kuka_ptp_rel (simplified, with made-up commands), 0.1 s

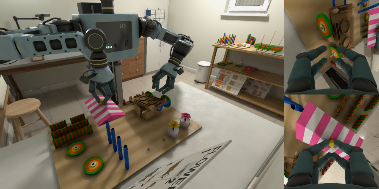R joints 87 63 -85 133 -89 93 40, 353 -193 129, 0 0 -100, -87 -49 0, 9, tips 18 -12 131, 19 13 131, -19 6 130, -19 -5 130. L joints 43 58 -53 126 -92 67 -51, 377 78 94, 0 -60 -80, -30 -76 58, 24, tips 19 20 131, 19 -20 131, -19 -20 131, -19 19 131. Torso joints 653. Base. Camera 829 -360 429, -69 51 -51, 59 80 0

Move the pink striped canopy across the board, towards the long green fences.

R: PTP_REL {A1 -1.53, A2 0.06, A3 -1.06, A4 -0.02, A5 -2.16, A6 -1.31, A7 0.01}
R: GRIP(0.0)
L: GRIP(24.4)
